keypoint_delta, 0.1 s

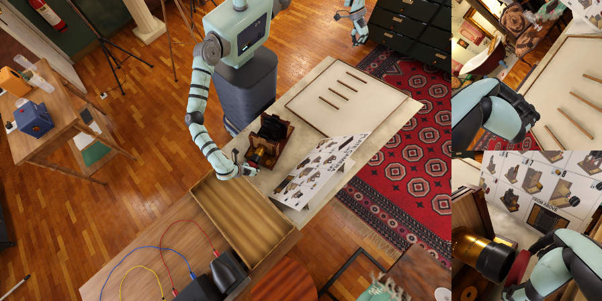R -57 933 334, 10 80 60, 84 26 -48, 36, tips 14 5 105, 12 69 105, 5 37 55. L 476 791 864, 1 100 0, -51 0 86, 0, tips 13 -37 99, 19 -38 104, 5 -37 102. Base. Camera 1037, -18 89 41, 98 20 0

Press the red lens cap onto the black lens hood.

R501500501512504493487496508t502529496i503473494m500500501 L500500500t500496498i500503499m499503499 B500500500
